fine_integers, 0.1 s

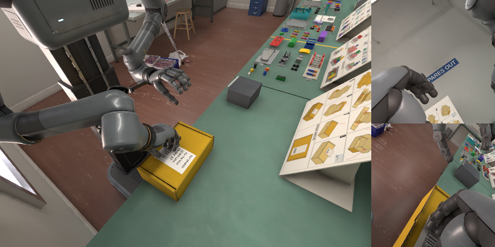R 390 -75 888, 0 -1 -100, -6 100 -1, 25, tips 17 26 124, 25 67 125, 6 68 125, -14 68 121. L 343 77 983, 88 -7 -47, -47 2 -88, 62, tips 16 -8 124, 27 -86 125, 6 -86 125, -16 -87 121. Base. Camera 664 -266 1347, -45 51 -73, 80 60 -6
39044,-7538,88806,-955,31361,-217,2525,1686,2577,12363,2536,6740,12497,560,6764,12460,-1444,6779,12126,34341,7667,98329,-15172,16233,-9896,6194,1636,-754,12385,2711,-8572,12461,560,-8625,12471,-1614,-8653,12076,0,0,0

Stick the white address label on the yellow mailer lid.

40168,-8245,93121,-819,31368,-240,5166,1685,1192,12365,2741,8383,12487,560,8307,12510,-1547,8116,12127,34442,7650,98307,-15180,16242,-9886,6172,1649,-746,12385,2712,-8573,12459,560,-8644,12473,-1589,-8664,12072,0,0,0
